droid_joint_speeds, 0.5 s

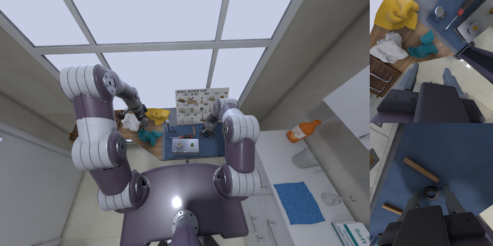R joints 5 56 48 59 0 16 41, 452 -225 27, 1 0 -100, -72 -69 -1, 61. L joints 4 30 12 105 1 34 -65, 450 213 289, -1 -1 -100, -88 -48 1, 64. Torso joints 930. Base. Camera 14 -6 922, 53 -5 -84, -9 -100 0

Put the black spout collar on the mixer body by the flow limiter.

[0.00, 0.00, 0.00, 0.00, 0.00, 0.01, 0.00, 0.68, 0.00, 0.00, 0.00, 0.00, 0.00, 0.00, 0.00, 0.32, 0.000, 0.000, 0.000, 0.000]
